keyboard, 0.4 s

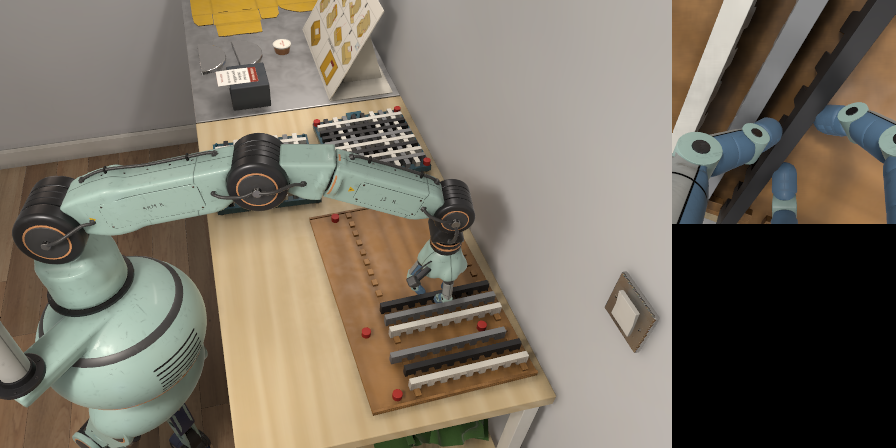R 206 1038 802, 0 100 0, -26 0 97, 31, tips 0 -10 147, 26 16 147, -26 15 147. Base. Camera 1073, 0 72 69, 100 0 0

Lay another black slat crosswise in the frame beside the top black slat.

> x17 thumb 0 7 -2 index -3 -5 -2 middle 3 -4 -1
